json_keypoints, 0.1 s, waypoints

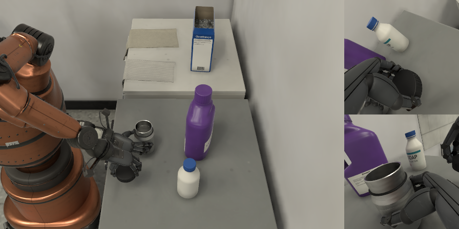R 169 529 60, -54 75 -38, 81 59 0, 69, tips 13 0 105, 17 82 106, 3 81 105, -10 79 102. L 335 477 80, -1 0 -100, 10 -100 0, 61, tips 14 -6 105, 18 -78 107, 3 -80 105, -11 -77 102. Camera 953 620 1033, -68 1 -73, 1 100 1
{"right": {"points": [234.3, 439.1, 105.6, 133.1, 503.1, 60.3, 205.2, 555.3, 60.5], "thumb": [12.9, 0.2, 104.8], "index": [17.3, 82.2, 106.0], "middle": [3.5, 81.5, 104.9], "ring": [-10.2, 79.1, 101.8]}, "left": {"points": [336.2, 477.6, 199.8, 339.3, 437.1, 79.9, 331.6, 517.3, 79.7], "thumb": [13.8, -5.8, 104.5], "index": [17.8, -78.4, 106.8], "middle": [3.4, -79.6, 105.0], "ring": [-10.6, -77.3, 102.0]}}

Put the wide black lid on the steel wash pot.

{"right": {"points": [234.0, 439.2, 106.6, 138.9, 507.2, 60.4, 199.7, 551.1, 60.7], "thumb": [12.6, 14.3, 105.8], "index": [17.1, 77.4, 107.1], "middle": [3.5, 75.0, 105.0], "ring": [-10.1, 75.6, 102.0]}, "left": {"points": [318.3, 485.1, 269.8, 333.3, 455.2, 149.9, 302.5, 514.0, 149.7], "thumb": [12.7, -20.3, 103.3], "index": [17.4, -77.1, 107.5], "middle": [3.4, -70.0, 104.2], "ring": [-10.0, -73.9, 102.1]}}
